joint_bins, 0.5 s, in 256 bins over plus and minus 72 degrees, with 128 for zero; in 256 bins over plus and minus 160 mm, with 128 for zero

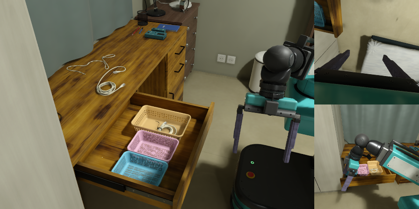R joints -65 111 7 13 -90 152, 247 556 302, -5 42 -91, -100 -9 1, 128. Torso joints 460. Camera 316 1175 878, 30 -75 -59, -93 -36 -1

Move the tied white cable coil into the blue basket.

133 125 130 126 131 105 223 128
